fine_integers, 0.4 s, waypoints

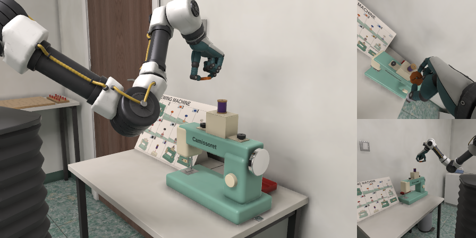R 499 -423 417, 0 0 -100, 96 -29 0, 22, tips 16 21 106, 17 72 108, 7 44 64, -10 43 57, -21 41 51. Base. Camera -433 -871 559, 84 48 -24, 50 -87 1
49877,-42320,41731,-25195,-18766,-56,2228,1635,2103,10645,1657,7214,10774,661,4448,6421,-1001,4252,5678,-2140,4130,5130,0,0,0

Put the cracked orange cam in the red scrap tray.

49847,-42427,41703,-25192,-18760,-66,714,1634,2501,10545,1754,6814,10696,659,4449,6412,-1056,4296,5698,-2100,4134,5120,-1014,-2017,327
